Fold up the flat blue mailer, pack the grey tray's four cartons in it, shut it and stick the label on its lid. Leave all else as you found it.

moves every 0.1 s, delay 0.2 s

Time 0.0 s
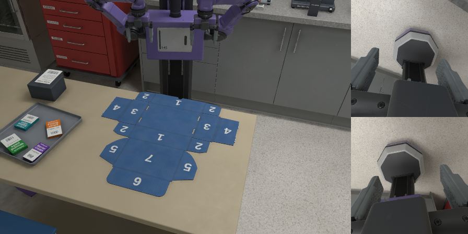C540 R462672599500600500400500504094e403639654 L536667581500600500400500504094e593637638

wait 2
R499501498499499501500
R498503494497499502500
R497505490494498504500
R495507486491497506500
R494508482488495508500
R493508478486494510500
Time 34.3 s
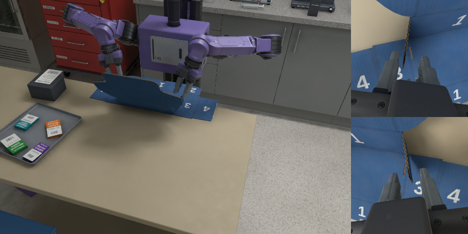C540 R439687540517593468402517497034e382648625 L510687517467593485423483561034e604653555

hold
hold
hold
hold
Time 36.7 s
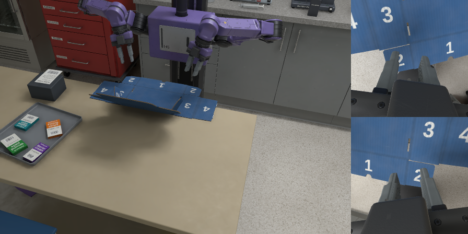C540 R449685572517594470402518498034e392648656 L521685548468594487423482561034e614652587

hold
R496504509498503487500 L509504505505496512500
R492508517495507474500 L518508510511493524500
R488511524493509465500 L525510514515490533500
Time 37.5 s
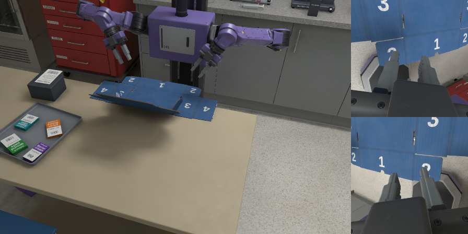C540 R444689581553573457421561505034e382670678 L530689554431572496433439543034e634675601

R491515518493509463500 L519515511516490534500
R494520515493510464500 L515520510516489534500
R497524513493510464500 L511523509515489534503
R499527511494509464500 L508527508515490533500
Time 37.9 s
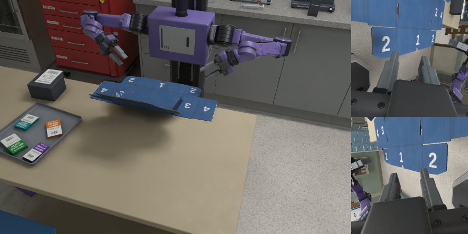C540 R441694587574538445457590505034e385689699 L537694558407538497462410520034e641694622

R499527509494509466500 L506526507514490532500
R499519505495506476500 L504519504510493522500
R500509502
hold
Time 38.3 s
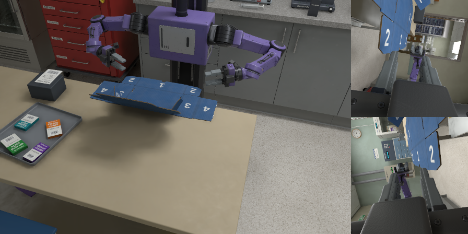C540 R440703591576502435498600500034e393702711 L540703560401501488499400501037e638708638

hold
hold
R503519498 L496518501
R508534494 L490534500
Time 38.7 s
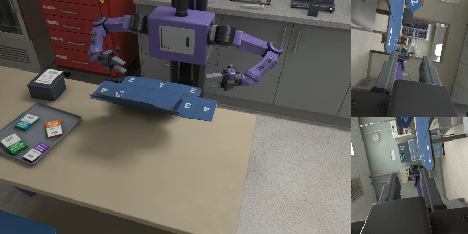C540 R441704591575499434500600499034e393703711 L540704560401500488500400500037e638708639

R517534485501500500500 L478535498
R525520478 L467521496
R528508476 L463507496
R525503479 L467502496
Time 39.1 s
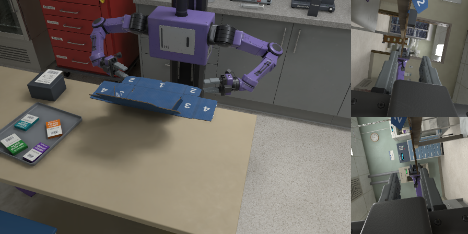C540 R444713588576499435501600500034e389702704 L535713560401499488501400500037e638709634

R515501487 L479500498500500499500
hold
L498499500
R501499500
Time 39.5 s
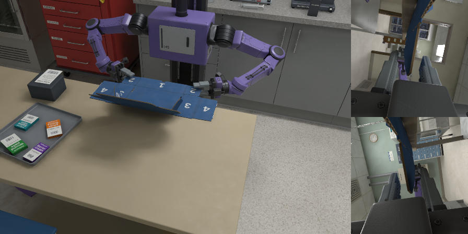C540 R452715581576500434500600500034e385699695 L524715559401500488500400500037e638707625

R501499500500500500472 L500499500500500500470
hold
L500500500
L500500500
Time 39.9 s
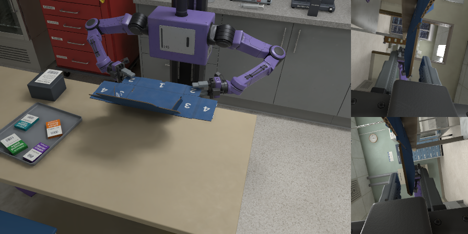C540 R452714581575500434500600500008e385699695 L524714559401500488500400500019e638707625

hold
hold
R500495501512503497500e498486504 L501495499511499496500
R502490502523505494500e498481507 L502490499523497492500
R502487502531507492500 L502487498530496489500
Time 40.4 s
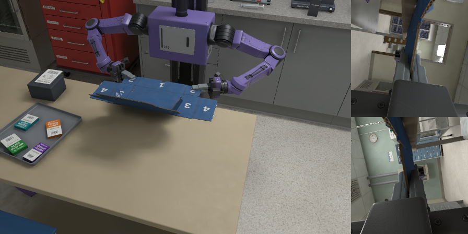C540 R452714581575500434500600500007e385698696 L524714559401500488500400500007e638706624

R501487500531508492500 L501487497531495488500
R499488497532508492500 L500488495531495488500
R498488494533507492500 L499488493532494487500
R497489492535506492500 L498489491533494486500
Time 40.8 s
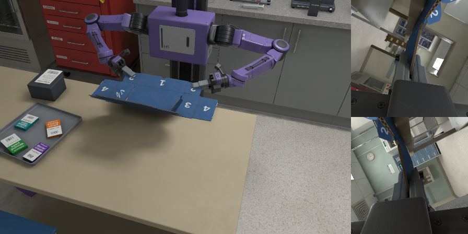C540 R453709581570520432512591539008e384689697 L525709558403521487486409461008e641693621

R496490490537506492500 L497490489533494485500
R495491489538506493500 L497491488534495484500
R495493487538505493500 L496493487535495483500
R494494487539504494500 L496494487535496482500
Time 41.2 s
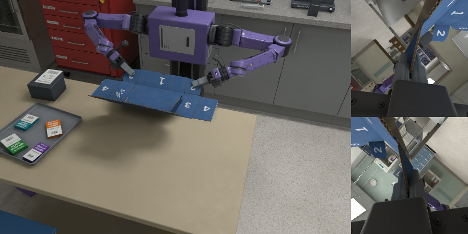C540 R452706578569542441523564573008e382682688 L524705555409542494475436428007e639685611

R494496487539503494500 L496496486535496482500
R495497487539503495500 L496497486534497482500
R495498486538502495500 L497499486534498481500
R495500487538501495500 L497501486534500481500
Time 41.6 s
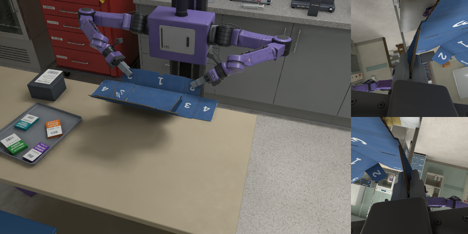C540 R450704574571558460529528592007e381671673 L523704550419558510469472409007e631677596

R495502486538500494500e515479448 L496503486534500482500
R495504487538500493500e518486447 L496504487534501483500
R496506487538499492500e520494447 L496506488535500485500
R496506488537499490500e522500448 L496507488536500486500
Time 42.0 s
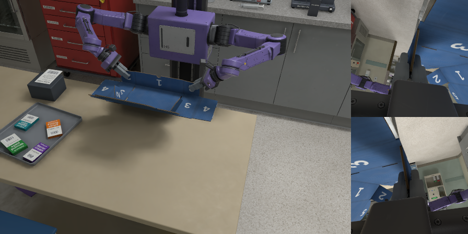C540 R448704570575565489530480593007e386663654 L521704545433565536469520407007e617668582

R497508489537500489500e523508450 L496508489536500487500e450496470
R497508491532500490500e522509458 L497508491531500489500e454496477
R499505494520500494500 L498506495519500493500e470496487
R500501499504500499500 L499501500503500499500e491492498
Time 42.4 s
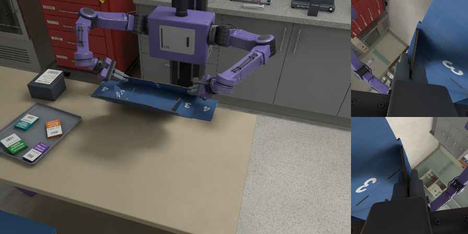C540 R447706565583553518524437574007e394664636 L520706541444553564475563426007e599666571

R502496506486499506500 L502496506486501504500e515488510
R503494511474497513500e488478531 L504494510472503505500
R503495513470495519500 L505495512465505502500
R503497513471493524500 L506497512463507497500
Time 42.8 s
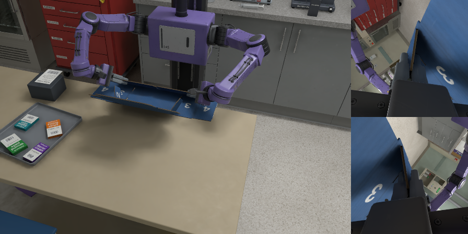C540 R447706565581556517525440576007e393661639 L520706541445556562475560424007e601662573

R502499512474493527500 L506500511464507493500
R501501511476494529500 L506501510464506491500
R501501511477495530500e500479529 L505502510463505490500e522491523
R501501509480493528500e503482520 L503501507467510490500
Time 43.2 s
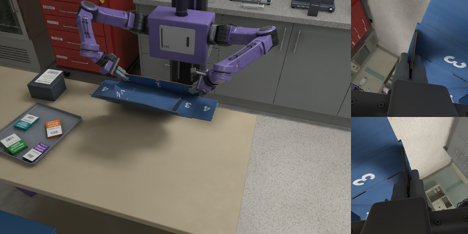C540 R447705570559581499532478592008e392652651 L523705545453581534470522407008e611656582

R500501502487486522500 L499502498477524490500
R499502495496479516500 L493502489486539490500
R498503489501475513500 L488503485491547489500e456489474
R499503488502474511500 L485503486493550490500e454494474
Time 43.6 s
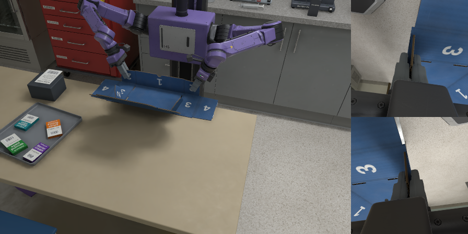C540 R446705572534593489520504598008e393647654 L524705545468594515448496415008e611652584

R502501490501473509500 L484501490494550492500e456499477
R503500490500473507500 L482501493495551495500e457501480
R504500489500472504500 L480501495497551497500e460504482
R505500489500472503500 L479502497498551498500e461505484
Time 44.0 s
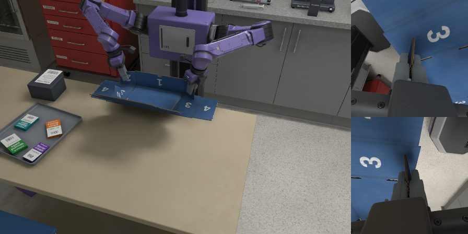C540 R446706568525597499490504599007e399645644 L520706541487597520411497455007e595651575

R506501489501472502500 L479502500499551498500e463507486
R506500490501472501500 L480502503500551498500e466507490
R507500490501472501500 L481502507500551498500e469508491
R507500491500471501500 L482502509500551498500e474508493
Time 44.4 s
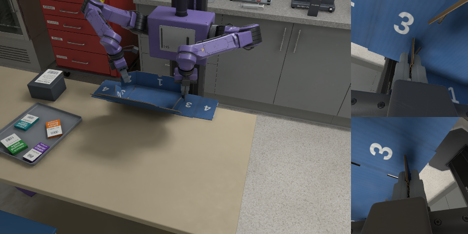C540 R447706564520598508453502588007e403647636 L512706540505598520403500525007e582653571

R508500492500471501500 L484502512499551498500e480508494
R508501492500472501500 L486502514499551498500e484509495
R509501493501472501500 L489502516500551498500e489509496
R509501494501471501500 L492502512500539499500e494510496
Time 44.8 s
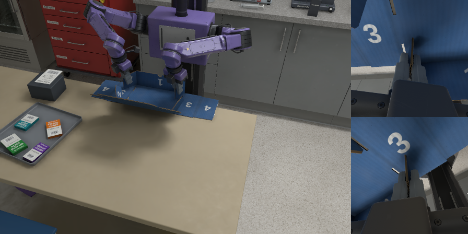C540 R450706561515598515425501566007e407649629 L506706544518598511437503578007e574655568

R511501494500468501500 L499501502501509500500
R512501495500465501500 L504501492501480501500
R513501496500463502500e514507485 L508501487501463502500
R513501498500463502500e513508486 L510501487500459502500e510494503
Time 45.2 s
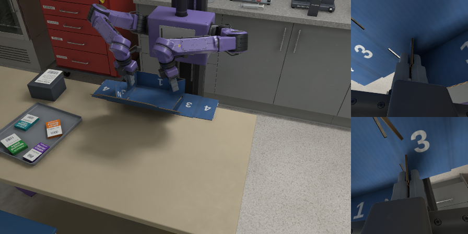C540 R453706559508598520407500538007e413651623 L504706546522597506461503592007e572657568

R513500499500463501500e511508488 L512500488500458502500e514496503
R513500501500463501500e509507490 L514500490501458501500e516496503
R514500503500463501500e507506492 L515500491501458502500e519495504
R513501504500463501500e505506494 L516501493501458502500e522495505
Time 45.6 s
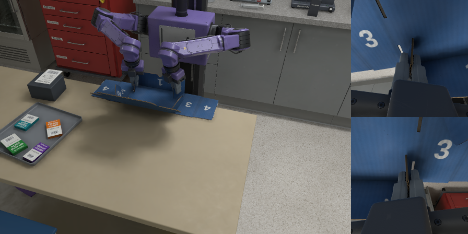C540 R458706558497598521400498492007e417654618 L507706542514598515421502562007e576654569

R513501506500463501500e503507495 L516501495500458502500e525496507
R508500505500474501500 L514501497500464501500e523497506
R499500500500502500500 L509501498500477500500
R489500495500530498500e496495505 L504501499501490500506
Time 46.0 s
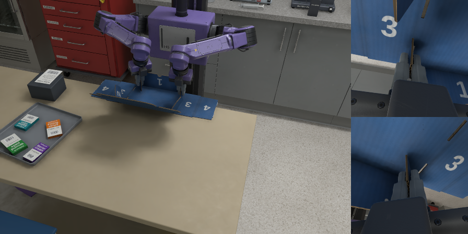C540 R463706560485597517416497446007e419656616 L513706540501598520400499509007e584653571

R482500494499546498500e492493508
R480500496499550498500e488494511 L500500500500500500506
R480500499499550498500e484493514
R481500502499550498500e482492518 L500499500500500500507
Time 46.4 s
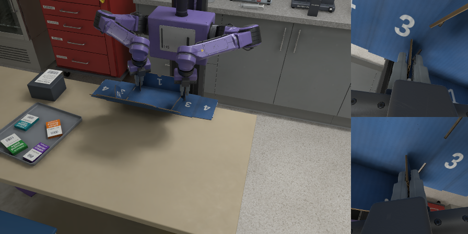C540 R458706558495598521401498488007e417653618 L514706539500598521400499501019e586652572

R482500505499550498500e479491521
R484501505499544499500e481492520
R490501504500527499500
hold
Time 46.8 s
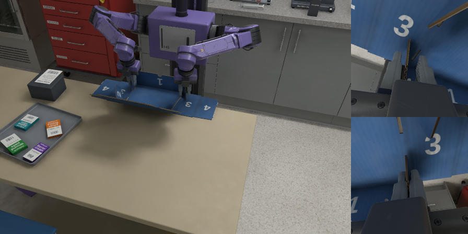C540 R452706559509598519409500542007e410651625 L514706539500598521400499501026e586652572

R500500500
R501500500500500500500
R500500500
L500500501
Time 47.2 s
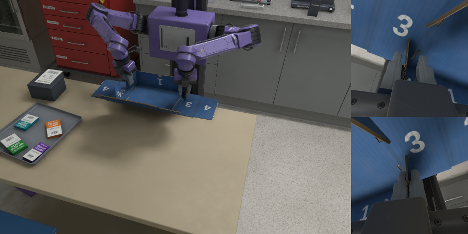C540 R451706560513598517417501556007e409650627 L514706539500598521400499501026e586652572

L500493499
L500475495
L500459490499503501503
R500500499 L499455487498512503500
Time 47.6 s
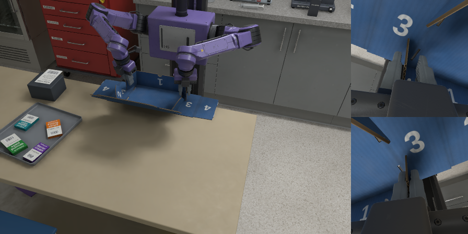C540 R451706560513598517418501557007e409650627 L514705539500598521400499501026e585651572

L498464485496522505509e489496500
L496479484495533507500e492507495
R500500499 L496491484494540508510e495514492
L495497484493543508500e497516491
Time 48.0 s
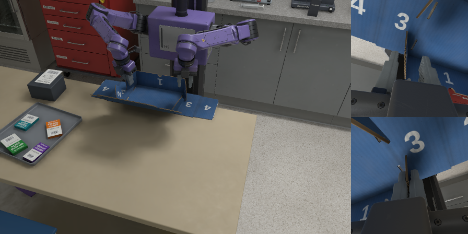C540 R451706560513598517417501557007e409650627 L514690534499598518402495518035e581648573

R500499500 L495497484493544509510e499517492
R500499500 L495497485493544509500e499517492
L495497485493544509509e499518493
L494497485493544509500e497518493
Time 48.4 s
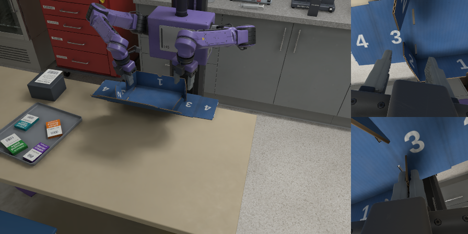C540 R451706560513598517417501556007e409650627 L512688529496599511426489566055e580654570

L494496485493544510510e497518493
R500500499 L494497486493544510500e496518493
L494497486492544509510e494518493
L494499485492544509500e492518494
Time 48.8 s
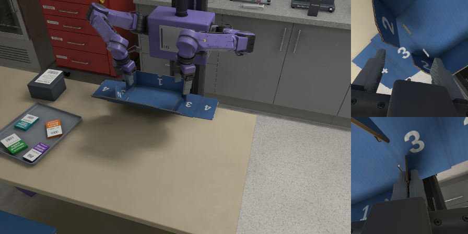C540 R451706560513598517417501556007e409650627 L510687523489599507474490596074e579661567

L493503485493538508509e490518494
R499499500 L494514485496525505500
L496520489498512502500
L500521498
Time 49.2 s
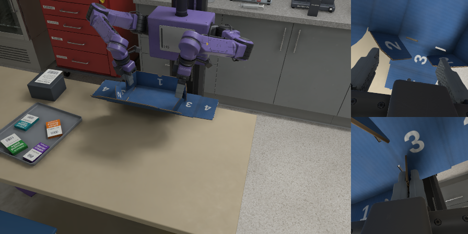C540 R451706559513598517417501556007e409650627 L508687518481598506525499597093e575667565

R500500500 L503514510
L506507519
L507503522
L507502524e521505503
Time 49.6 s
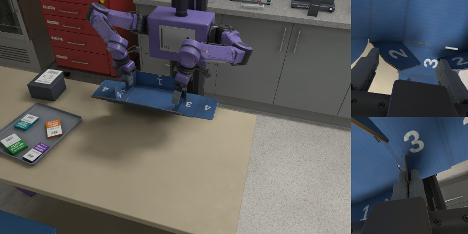C540 R450706559513598517417501556007e409650627 L507694518481598506531500595093e579670565

L507504524
L507506524
L506507521
L504505514
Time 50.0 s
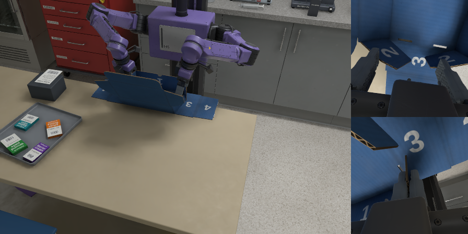C540 R450706559513598517417501556007e409650627 L511694527480598504531502595093e587672566

hold
L500502501
hold
hold
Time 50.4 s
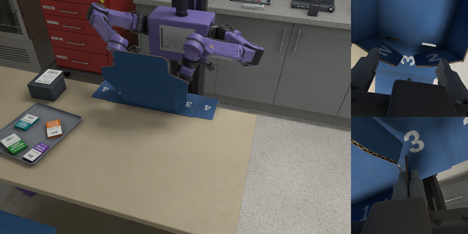C540 R450706559513598517417501556007e409650627 L512695531481598505531501595093e590672567

R500500500500500500519
hold
hold
hold
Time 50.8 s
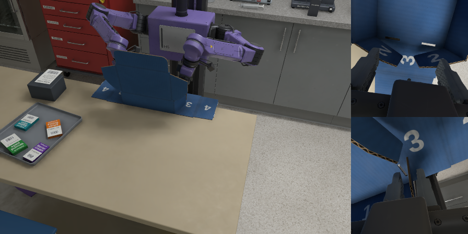C540 R451706559513598517417501556026e409650627 L512695531481598506531501595093e590672567

R499491498
R496467494
R490451495497501497503e502487509
R481455507488503488500
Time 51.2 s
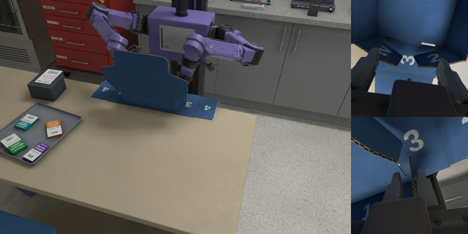C540 R450702559513598517417501556026e410648627 L512695531481598506531501595093e590672567

R472473522479505479503
R466487533473507472500
R465495538471508470500
R467499538471508470500
